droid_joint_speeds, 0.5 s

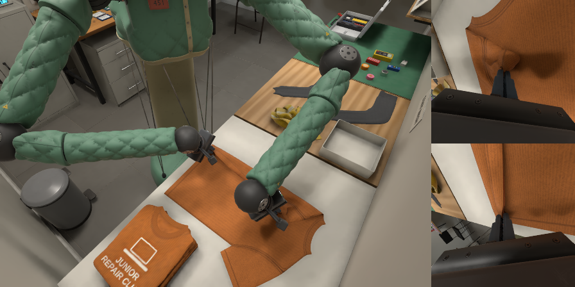R joints 56 42 -90 120 82 -58 40, 492 7 827, -29 49 -82, 42 -70 -57, 4. L joints 72 22 -98 83 60 -103 65, 808 113 828, 0 54 -84, 0 -84 -54, 3. Torso joints 773. Base. Camera 1057 -200 1586, -60 24 -77, 37 93 0

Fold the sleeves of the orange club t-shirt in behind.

[0.00, 0.00, 0.00, 0.00, 0.00, 0.00, 0.00, 1.00, 0.00, 0.00, 0.00, 0.00, 0.00, 0.00, 0.00, 1.00, 0.000, 0.000, 0.000, 0.000]
